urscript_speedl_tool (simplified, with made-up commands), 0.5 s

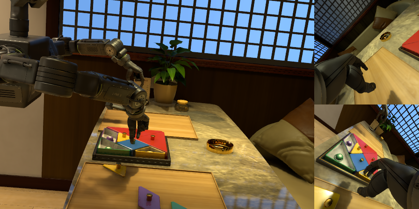R -39 426 1262, 3 100 2, 20 -2 98, 39, tips 13 14 104, 20 65 105, 5 65 105, -8 33 55, -18 33 50. L -68 338 1760, 10 99 0, -99 10 -2, 25, tips 12 -13 104, 13 -66 105, 5 -37 62, -8 -34 55, -18 -33 50. Base. Camera 539, 2 23 97, 100 -10 0

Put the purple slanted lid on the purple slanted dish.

right: speedl(in_tool([-0.123, -0.243, 0.000, 0.02, 0.03, 0.30]), a=5)
right: rq_move(132)
right: set_thumb([0.000, 0.000, 0.000])
right: set_index([0.000, 0.000, 0.000])
right: set_middle([0.000, 0.000, 0.000])
right: set_ring([0.000, 0.000, 0.000])
right: set_little([0.000, 0.000, 0.000])
left: speedl(in_tool([0.001, 0.000, 0.000, 0.00, 0.00, 0.00]), a=5)
left: rq_move(177)
left: set_thumb([0.000, 0.000, 0.000])
left: set_index([0.000, 0.000, 0.000])
left: set_middle([0.000, 0.000, 0.000])
left: set_ring([0.000, 0.000, 0.000])
left: set_little([0.000, 0.000, 0.000])
set_base([0.000, 0.000, 0.000])
